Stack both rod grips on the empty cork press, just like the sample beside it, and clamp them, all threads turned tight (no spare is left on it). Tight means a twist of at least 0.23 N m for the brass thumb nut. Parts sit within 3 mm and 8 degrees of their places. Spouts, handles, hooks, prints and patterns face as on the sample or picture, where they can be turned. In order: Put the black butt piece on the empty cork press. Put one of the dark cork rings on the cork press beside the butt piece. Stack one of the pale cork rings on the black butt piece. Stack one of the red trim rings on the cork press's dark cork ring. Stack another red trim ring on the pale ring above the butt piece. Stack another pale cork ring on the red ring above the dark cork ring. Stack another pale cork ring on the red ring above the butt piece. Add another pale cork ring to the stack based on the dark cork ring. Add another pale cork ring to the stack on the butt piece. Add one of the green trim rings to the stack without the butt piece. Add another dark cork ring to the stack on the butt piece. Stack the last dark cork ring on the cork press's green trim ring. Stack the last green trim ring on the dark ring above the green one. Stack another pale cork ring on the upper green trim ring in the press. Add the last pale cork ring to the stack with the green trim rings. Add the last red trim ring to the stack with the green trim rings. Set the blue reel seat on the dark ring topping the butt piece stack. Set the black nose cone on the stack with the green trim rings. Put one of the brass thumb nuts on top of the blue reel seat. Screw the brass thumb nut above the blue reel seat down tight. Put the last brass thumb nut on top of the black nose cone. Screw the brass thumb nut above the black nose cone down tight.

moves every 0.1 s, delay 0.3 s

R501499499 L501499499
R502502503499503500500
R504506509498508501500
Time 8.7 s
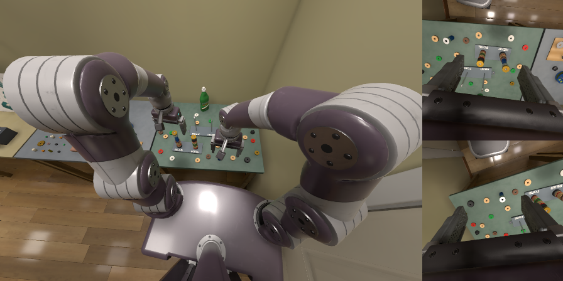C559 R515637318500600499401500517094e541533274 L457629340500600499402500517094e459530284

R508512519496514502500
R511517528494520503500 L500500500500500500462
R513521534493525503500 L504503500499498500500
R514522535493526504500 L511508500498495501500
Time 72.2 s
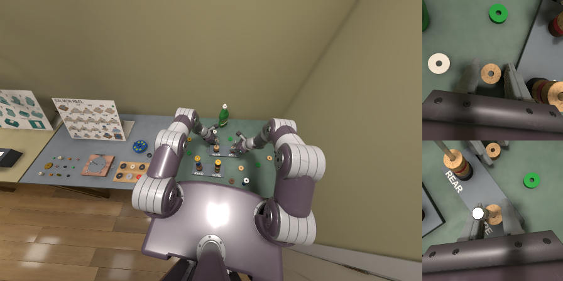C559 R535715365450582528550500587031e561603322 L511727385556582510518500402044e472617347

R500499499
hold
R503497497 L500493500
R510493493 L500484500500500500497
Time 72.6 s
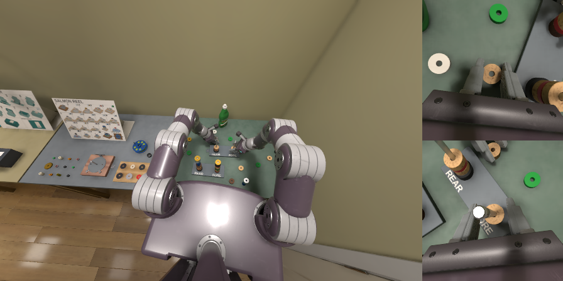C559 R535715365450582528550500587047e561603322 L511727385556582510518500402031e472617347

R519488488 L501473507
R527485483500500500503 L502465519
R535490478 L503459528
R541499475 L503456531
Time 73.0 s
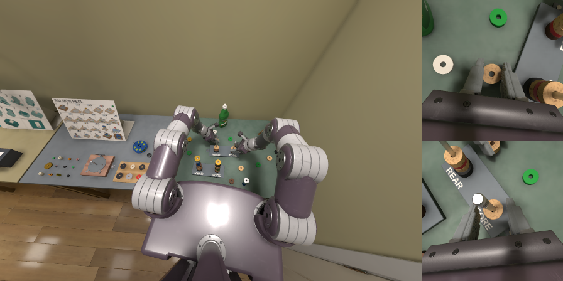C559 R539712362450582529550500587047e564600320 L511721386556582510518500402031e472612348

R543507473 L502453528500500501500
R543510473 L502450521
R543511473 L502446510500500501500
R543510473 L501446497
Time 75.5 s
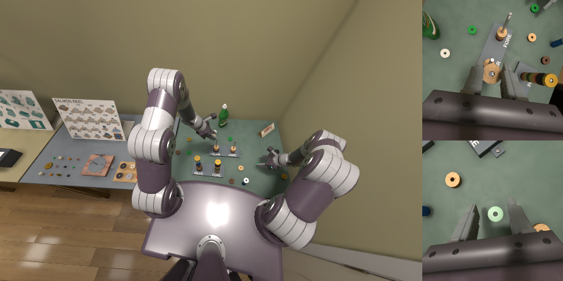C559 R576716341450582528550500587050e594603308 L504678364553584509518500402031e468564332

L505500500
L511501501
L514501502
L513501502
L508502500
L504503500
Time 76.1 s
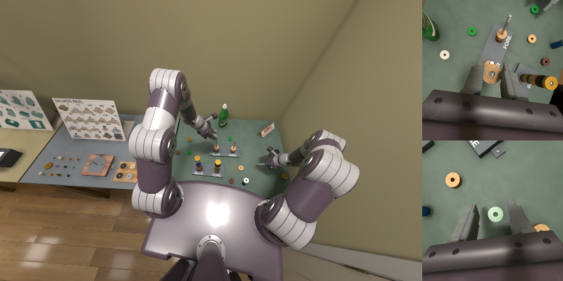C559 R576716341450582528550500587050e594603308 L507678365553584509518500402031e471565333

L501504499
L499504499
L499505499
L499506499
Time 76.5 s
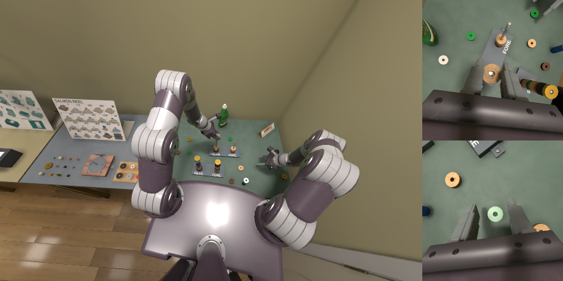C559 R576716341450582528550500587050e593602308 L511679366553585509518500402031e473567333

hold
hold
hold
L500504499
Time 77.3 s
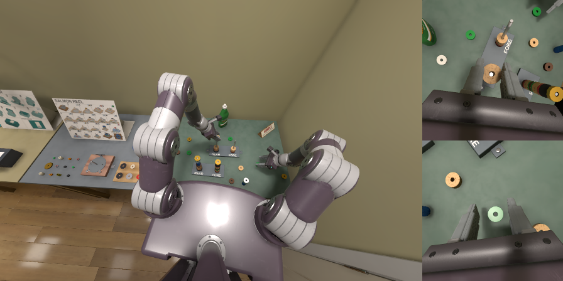C559 R576716341450582528550500587050e594603308 L511684366553584509518500402031e474570335

R499501499 L498536499501500495500
R499512499 L498537499
R499523499 L498536499
R499522499 L499527499
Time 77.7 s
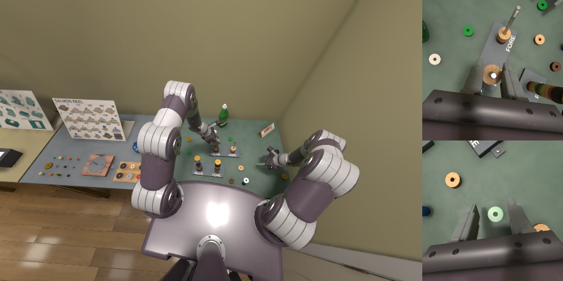C559 R576717341450582528550500587050e593603308 L511697365556583509517499402031e473582340

R500514499 L499517499
R500507499 L499508499
R499504499 L499504499
hold
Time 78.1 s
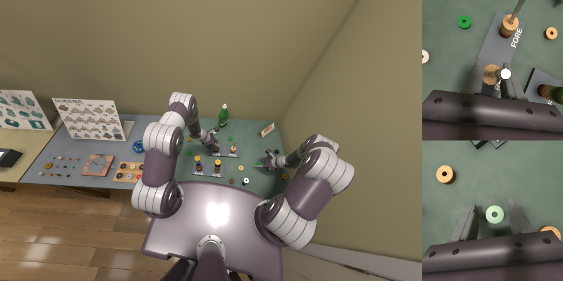C559 R576725341450582528550501587050e594611308 L510709365556582509517499402031e473594342

hold
R500499500500500499479 L499499499500500500516
hold
R499499499
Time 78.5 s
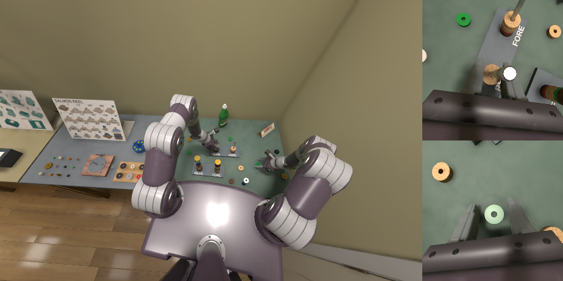C559 R576726341450582528550500587049e594612309 L511710365556582510518500402031e473595342

hold
hold
R499499499500500500494
hold
hold
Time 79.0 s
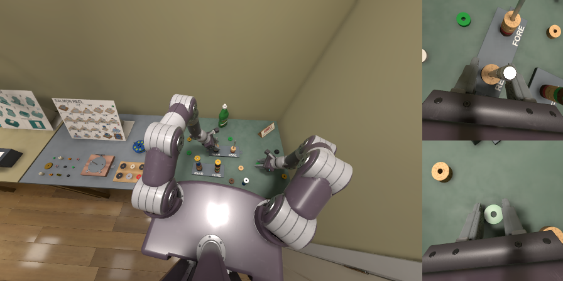C559 R576726341450582528550500587033e594612309 L510710365556582510518500402047e473595342

R499491500 L492495498
R497481501 L483491497500500500497
R488471506 L472487495
R478466511500499499500 L463486494
R470465516 L455494495
R466465518499500499500 L450503497500500500500
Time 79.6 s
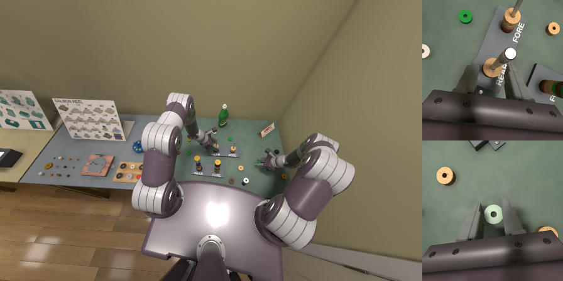C559 R574720342451582528550500587033e591605309 L504707364556582510518500402044e468592342

R465466519499500499500 L449509498
R466466519499500499500 L449510498
R466467519499500499500 L449510497
R466467519 L449509497
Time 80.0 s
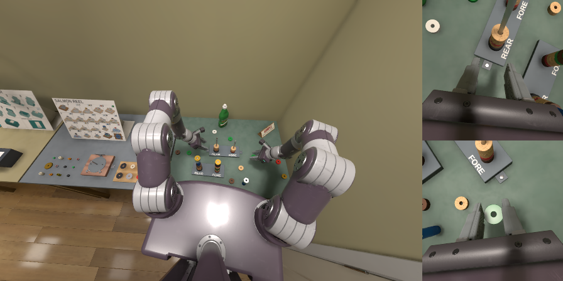C559 R562705350453584527550500587033e580591313 L485707363557582510518500402044e453591342

R467467518500499499500 L449509498
R470469517499499499500 L449510498
R476475514 L450510498
R484483509500500500500 L454509498
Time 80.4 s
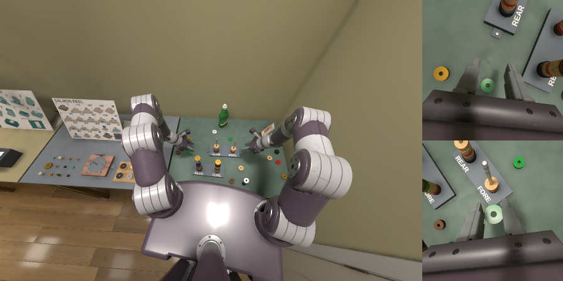C559 R548692357455585526550499587033e567579314 L464711362557581510518500402044e435596341

R493491503 L464507498
R499497500 L475504498
L488502499
L497500499
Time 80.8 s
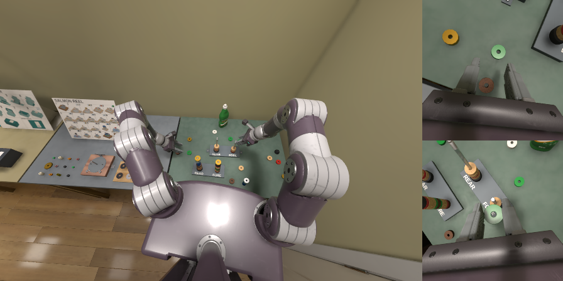C559 R540684362456586525549500587033e562573314 L446714361557581510518500402044e423601337

R501499499
L500499499
R500499499
R496500502
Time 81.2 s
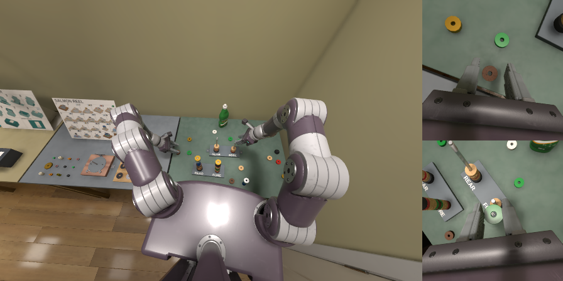C559 R540684362456586526549500587033e562573315 L442715361557582510518500402044e420602336

R492501505
R489501506
R490501506
R493502504
R497503501
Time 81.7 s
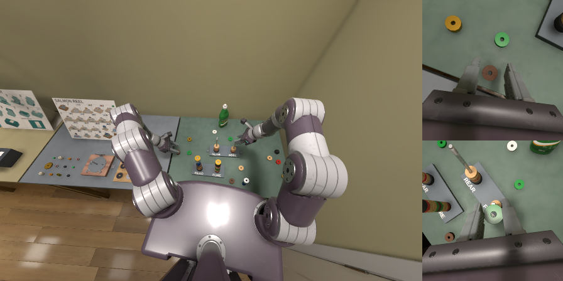C559 R538685364456586525549500587033e560574316 L442715361557582510518500402044e420602336

R500503499
R500504499
R501505499
R501506499
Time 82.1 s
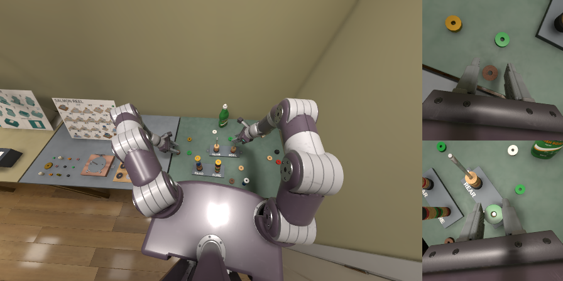C559 R535686365456586525549500587033e558576317 L442715361557582510518500402044e420602336

hold
hold
hold
hold
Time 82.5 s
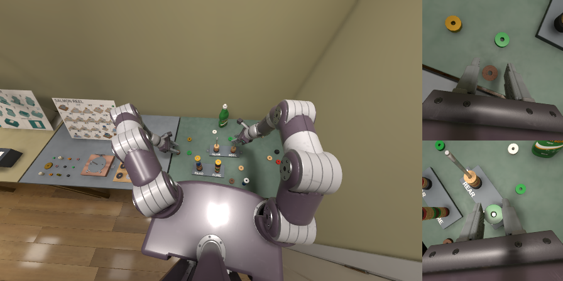C559 R535689365456586525549500587033e558578318 L442715361557582510518500402044e420602336

hold
hold
R501500499
R502500499
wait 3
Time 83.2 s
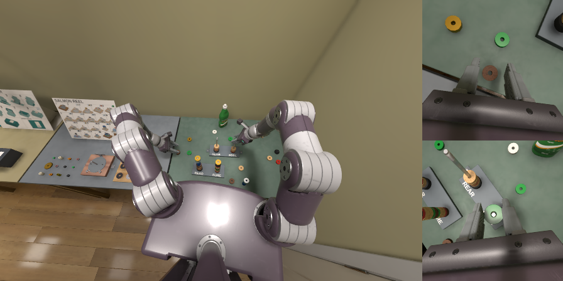C559 R535689365456586525549500587033e558578318 L442715361557582510518500402044e420602336

R500504499
R500510499
R500520499
R501529499 L501502499
R502539499502500504500 L502514499
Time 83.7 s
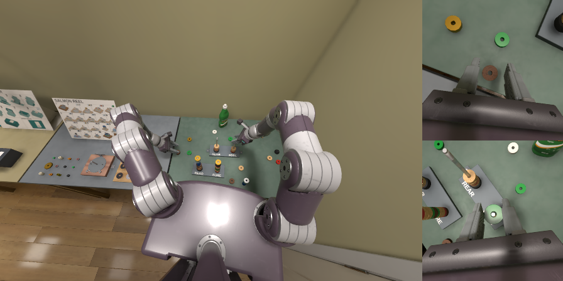C559 R535690366456586525549500587033e559580318 L442715361557582510518500402044e420602336

R502542498504500506500 L502526500
R502532498504500505500 L502525500
R502518499 L501516499
R502508499 L500507498
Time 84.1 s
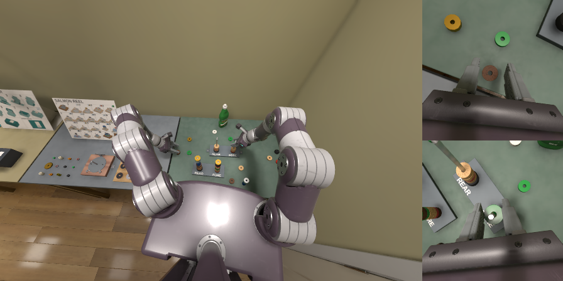C559 R535704366453584526549501587033e561595321 L443719361557582510518500402044e420608337

R502504499500501500514 L501503498500499501485
L501501499
hold
hold
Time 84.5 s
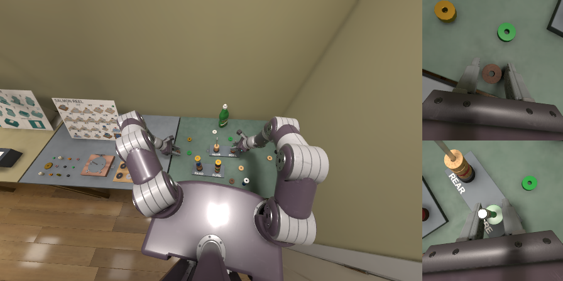C559 R535711365450582528549500587039e562600322 L443726361557582510518500402044e421612336

R501498498 L501498499
R506495494 L502489499500500500495
R514490490500499500503 L505479500
R523485484500498500500 L519470500
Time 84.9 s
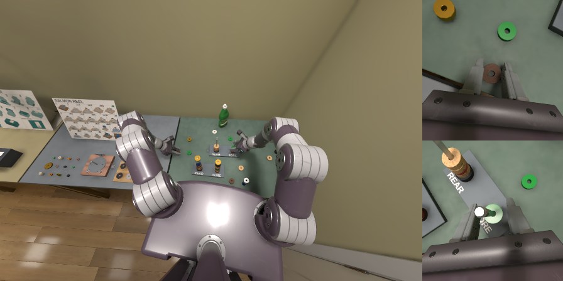C559 R535712365450582529550500587047e561600321 L443726361556582510518500402032e420612336

R528482479500494500500 L535466499500500501500
R519483472500482500500 L544465500
R505485467500470500500 L547466500
R493488465499464500500 L547467501500501500500
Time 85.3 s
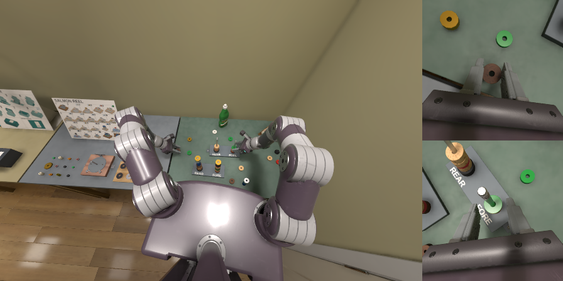C559 R543707361450582528548500588047e568594318 L448717362556582510519500402032e426600338

R486489465499463499500 L547468501
R483490464499462499500 L547468501500500500500
R484490464499461500500 L548468500
R485496463499462500500 L548467500500500500500
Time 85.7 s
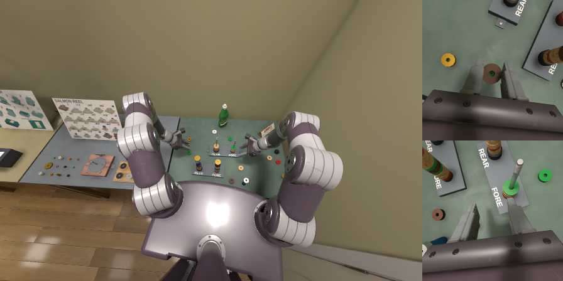C559 R543701348443582505508499600050e569589319 L466703363554584510518500402032e441586339

R486503461499462500500 L548467501
R487513458500463500500 L547468501
R489522457500465500500 L545469501499501500500
R491528458499468500500 L536475500
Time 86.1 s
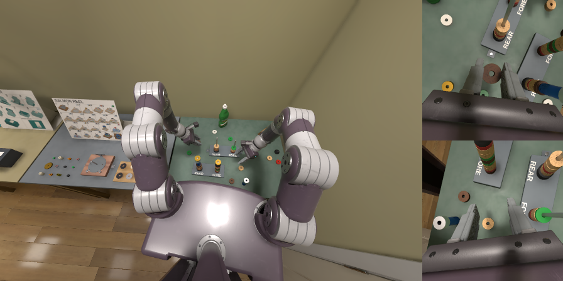C559 R537699333449582475455500590050e562588321 L486690363553584510519501402032e458573336

R492529462499472500500 L525482500500500500500
R494524471500478500500 L513490500
R496516480501485500500
R498508489501493500500
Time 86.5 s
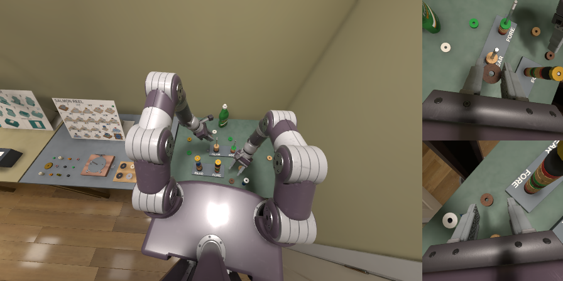C559 R533709316467582453418500558050e551596323 L502679364552585509518500402032e468565332

hold
R500499499500500500500
hold
L501500499
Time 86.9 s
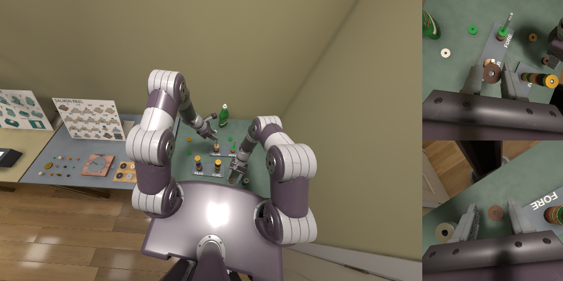C559 R532715309476582448409500542050e548600323 L505678364552585510518500402032e469565331

L505500499
L511500500
L514501501
L513501501
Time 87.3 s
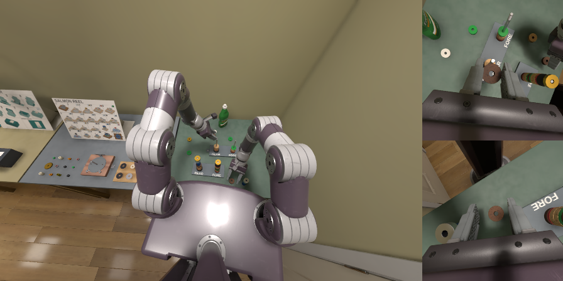C559 R532715309476582448409500542050e547600323 L505678365552585510518500402032e470565331

L509502500
L505502500
L502503499
L500504499
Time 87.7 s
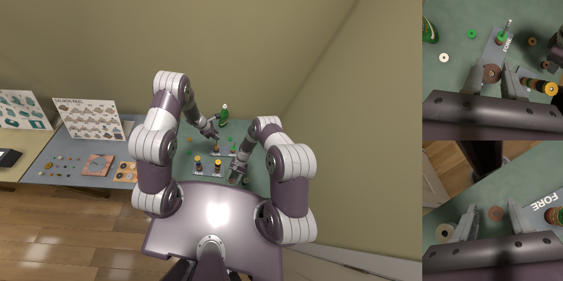C559 R532715309476582448409500542050e547600323 L510679365552585510518500402032e473566332

L500506498
L500506498
L500503499
hold
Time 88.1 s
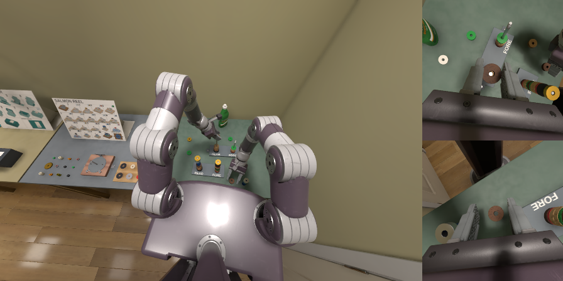C559 R532715309476582448409500542050e547600323 L511681365552585510518500402032e474568332

hold
L501504499
L501511499
L501522499
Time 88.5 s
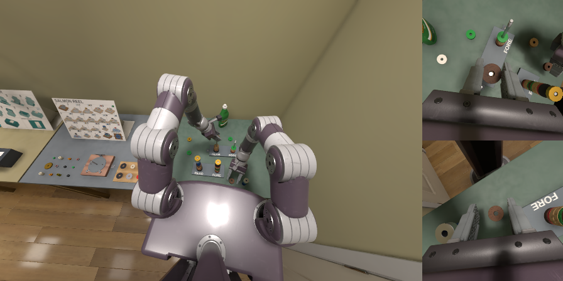C559 R532715309476582448409500542050e547600323 L511682365552585510518500402032e474569333

R500502500 L501532499
R499515499 L500543499501500497500
R499527499 L498546498501500495500
R499525498 L498536498
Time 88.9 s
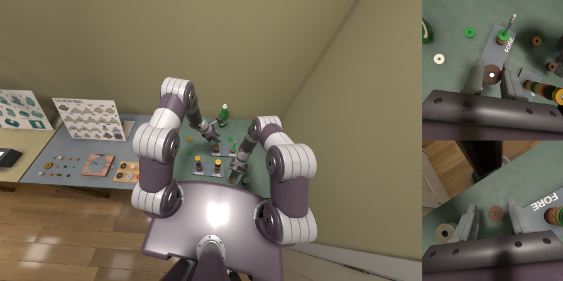C559 R532715309476582448409500542050e547600323 L511691366552585510518500402031e475576336

R500516499 L498520498
R500508499 L499509498
R500505498501500500479 L499504498500500500516
L499502499
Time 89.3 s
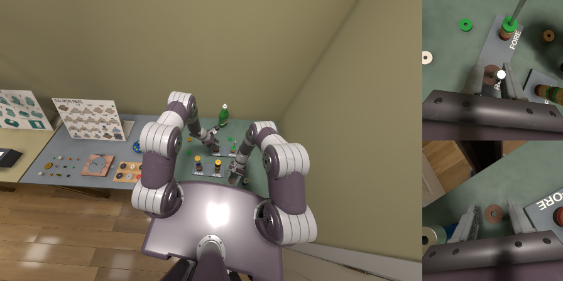C559 R531725308476582447409500542050e547610323 L511706365556582510518500402031e474591339

hold
hold
R500498499 L499498499
R500491500500500500495 L492494497
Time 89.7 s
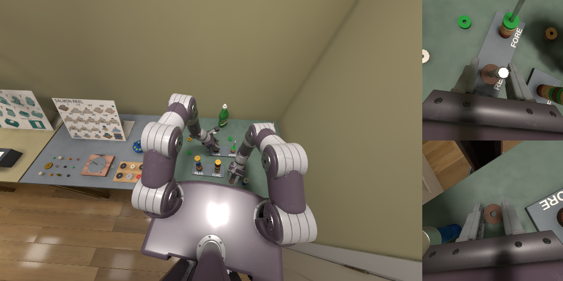C559 R532726309476582448409500542033e547611324 L511707365556582510518500402047e473593340

R500481502500502499500 L483490496501500500497
R502471511500509499500 L471488494
R505464523500516500500 L461490493
R507463531500521500500 L455501494
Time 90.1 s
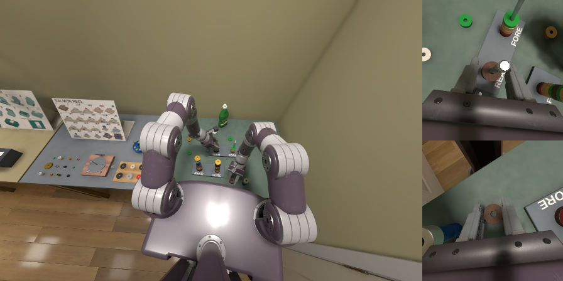C559 R531721310475582449410500544033e547607323 L506704364556582511518500402044e471590340

R508464536500524500500 L453513496
R509465538500525500500 L451520497
R509465538500525500500 L450521497
R509465537501525499500 L451520496500500501500
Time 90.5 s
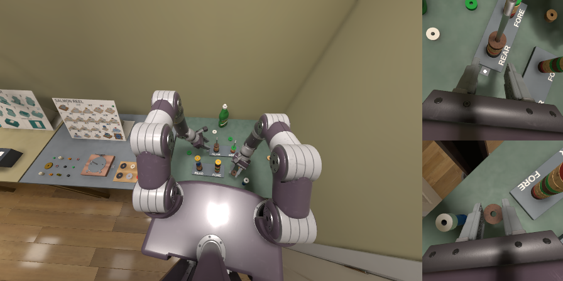C559 R534708321463583458425500566033e555594323 L490705363557582511518500402044e457590341

R509465537501525499500 L453518496
R509469536500525500500 L463514497
R508474536500525500500 L474510498
R507481534501525500500 L487506499
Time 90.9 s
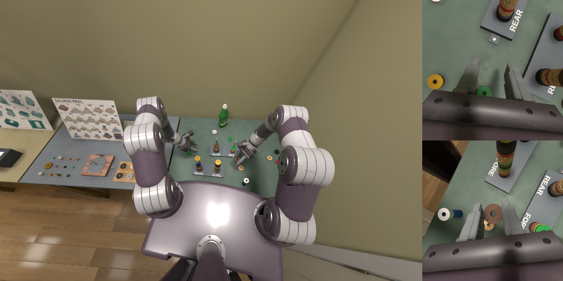C559 R538692340451584477457500590033e562583320 L468714361557581510518500402044e440598340

R506486533501525499500
R505492531501524499500
R504496529501523499500
R503499522501518500500
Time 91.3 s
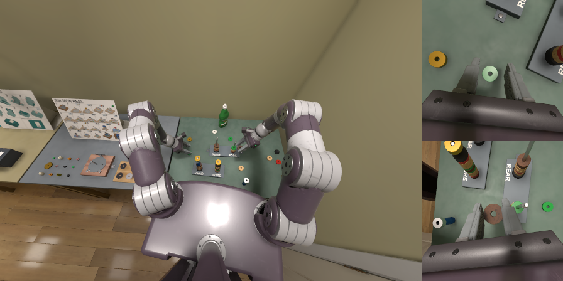C559 R540685353446584493488501599033e565578319 L463717361557582510518500402044e434601339

R502499515500513500500
R501499507500507500500
hold
R501500499
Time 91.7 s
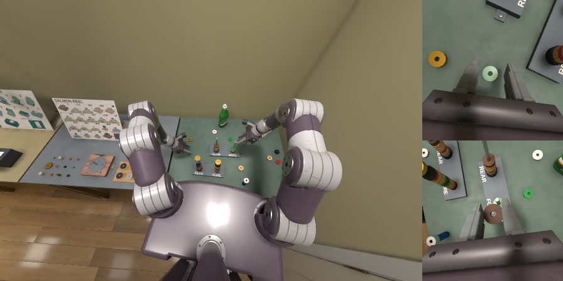C559 R541684363447585507515501599033e565578319 L463717361557582510518500402044e435601339

hold
hold
hold
R500499498 L501499499
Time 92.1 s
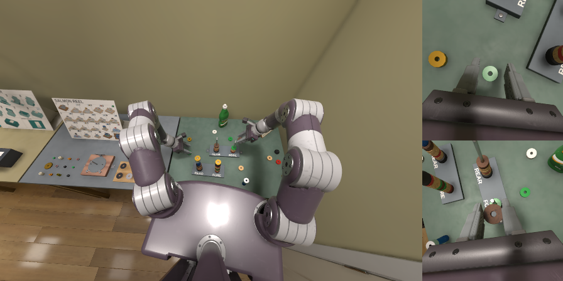C559 R541684363447585509517500599033e565578319 L463717361556582510518500402044e435601339

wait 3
R495499500
R489500501
R486501501
R487501501
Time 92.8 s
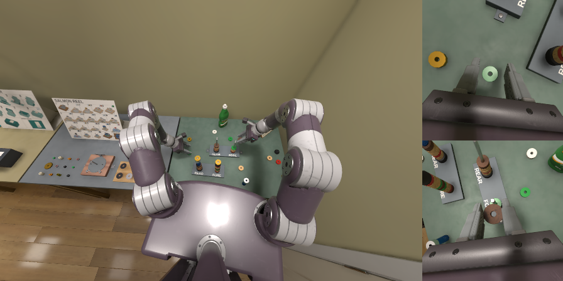C559 R541684363447585509517500599033e564578319 L463716361556582510518500402044e435601339

R491502501
R495502500
R499503499
R501504498
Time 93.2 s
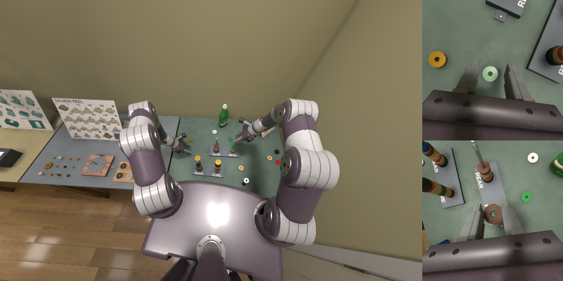C559 R535685364448585508517500599033e561579320 L463717361557582510518500402044e435601339

R501506499
R501506499
R500504499
hold
